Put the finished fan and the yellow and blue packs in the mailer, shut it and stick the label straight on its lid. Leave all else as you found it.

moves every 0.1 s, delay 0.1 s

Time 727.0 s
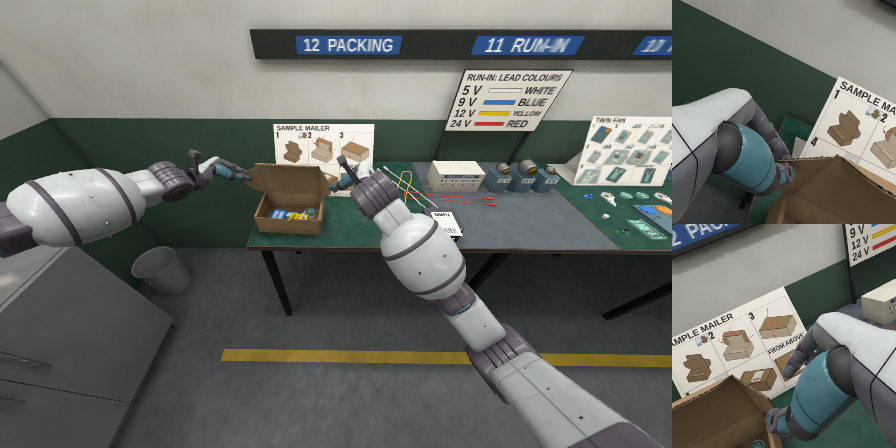C546 R502605402440559554565497576029t521524653i522592654m509554593e586637283 L417616425572557538547500412000t522450653i526433655m509445579e344561279 E500546

R503498503499505504500
hold
R500500500
hold
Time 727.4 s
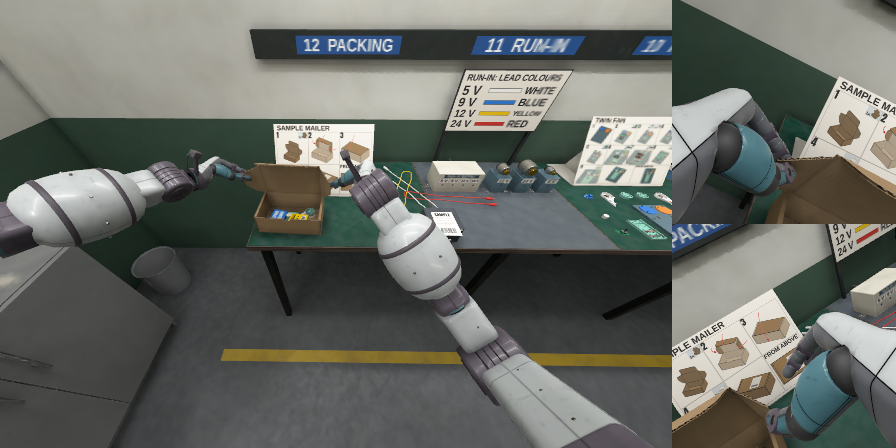C546 R503604403440557556569501573029t521524653i522592654m509554593e583638282 L417616425572557538547500412000t522450653i526433655m509445579e344561279 E500546

hold
R495505505t500503500i500498500
R489511510t500507500i500494500
R484517514t500510500i501491500
R481520517t500501500i500499500
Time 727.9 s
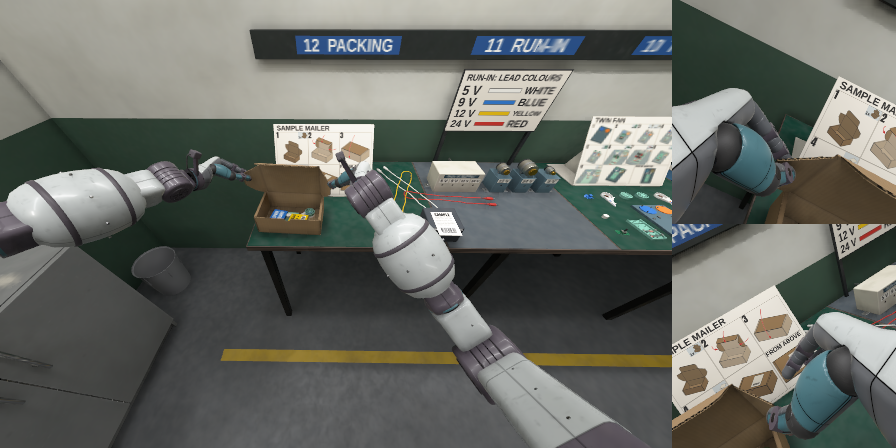C546 R499608407440558556568501573020t522530653i522587654m509554593e579638284 L417616425572558538547500412000t522450653i526433655m509445579e344561279 E500546

R482519517501501500500t500506499i500495499m500500498e485501505
R485515515t500501500i500499500m500500501
R487512512t500503500i500497500m500500501
R490509509t500502501i500498501
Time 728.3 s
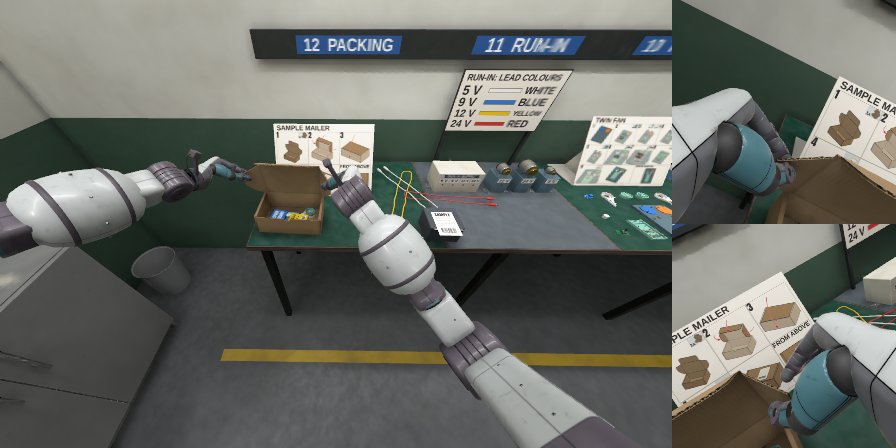C546 R492615413440557556569500573015t522533653i523584654m509554592e575638285 L417616425572557538547500412000t522450653i526433655m509445579e344561279 E500546

R495505505t500501500i500501500
Rt500507499i501494499m500500498
Rt500501500i500499500m500501500
Rt500502500i500498500
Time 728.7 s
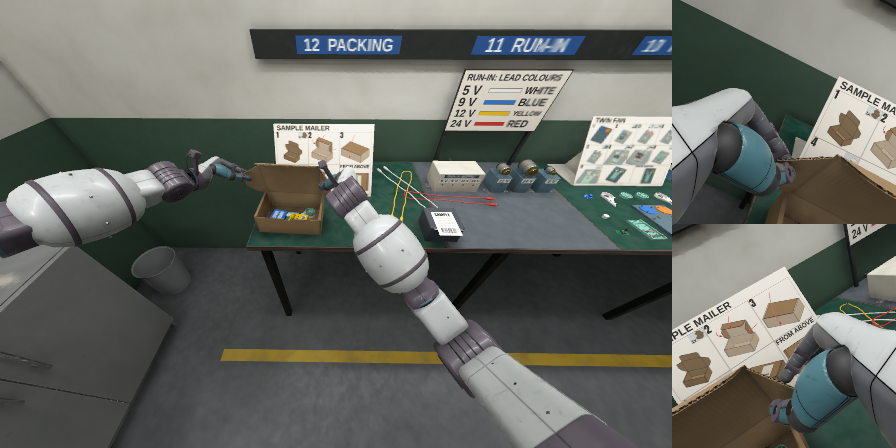C546 R490617415441557557569500572010t522537653i523581654m509554592e572639286 L417616425572557538547500412000t522450653i526433655m509445579e344561279 E500546

Rt500499501i500502501m500500501
Rt500503500i500498500
Rt499504500i500496500
Rt499505500
Rt500504500i501496500
Rt500504500i500496500
